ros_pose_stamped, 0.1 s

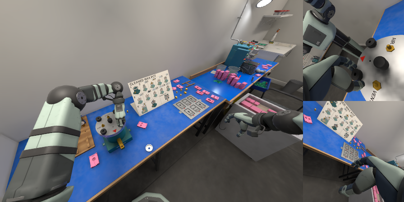R 443 -364 1077, 0 -1 -100, 98 17 0, 65, tips 13 1 105, 20 78 106, 6 78 106, -8 34 56. L 482 216 1004, -1 0 -100, 95 31 -1, 39, tips 12 -13 104, 20 -65 105, 5 -65 105, -8 -34 55. Base. Camera 138 6 1501, 74 6 -67, 8 -100 0
right_pose: {position: {x: 0.4430, y: -0.3642, z: 1.0770}, orientation: {x: 0.643, y: 0.766, z: -0.004, w: 0.005}}
right_gripper: {position: 0.0645}
right_thumb: {thumb_x: 0.0126, thumb_y: 0.0008, thumb_z: 0.1045}
right_index: {index_x: 0.0200, index_y: 0.0779, index_z: 0.1057}
right_middle: {middle_x: 0.0055, middle_y: 0.0778, middle_z: 0.1055}
right_ring: {ring_x: -0.0081, ring_y: 0.0339, ring_z: 0.0556}
left_pose: {position: {x: 0.4825, y: 0.2163, z: 1.0045}, orientation: {x: -0.588, y: -0.809, z: 0.004, w: 0.003}}
left_gripper: {position: 0.0393}
left_thumb: {thumb_x: 0.0121, thumb_y: -0.0133, thumb_z: 0.1042}
left_index: {index_x: 0.0197, index_y: -0.0650, index_z: 0.1054}
left_middle: {middle_x: 0.0049, middle_y: -0.0654, middle_z: 0.1052}
left_ring: {ring_x: -0.0084, ring_y: -0.0340, ring_z: 0.0553}
base: {forward: 0.0000, left: 0.0000, turn_left: 0.000}

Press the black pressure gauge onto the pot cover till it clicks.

right_pose: {position: {x: 0.4428, y: -0.3642, z: 1.0770}, orientation: {x: 0.643, y: 0.766, z: -0.004, w: 0.005}}
right_gripper: {position: 0.0648}
right_thumb: {thumb_x: 0.0127, thumb_y: 0.0006, thumb_z: 0.1045}
right_index: {index_x: 0.0200, index_y: 0.0781, index_z: 0.1057}
right_middle: {middle_x: 0.0055, middle_y: 0.0780, middle_z: 0.1055}
right_ring: {ring_x: -0.0079, ring_y: 0.0337, ring_z: 0.0550}
left_pose: {position: {x: 0.4822, y: 0.2147, z: 1.0136}, orientation: {x: -0.587, y: -0.809, z: 0.004, w: 0.002}}
left_gripper: {position: 0.0398}
left_thumb: {thumb_x: 0.0121, thumb_y: -0.0134, thumb_z: 0.1042}
left_index: {index_x: 0.0195, index_y: -0.0653, index_z: 0.1056}
left_middle: {middle_x: 0.0056, middle_y: -0.0660, middle_z: 0.1046}
left_ring: {ring_x: -0.0084, ring_y: -0.0340, ring_z: 0.0554}
base: {forward: 0.0000, left: -0.0001, turn_left: 0.000}
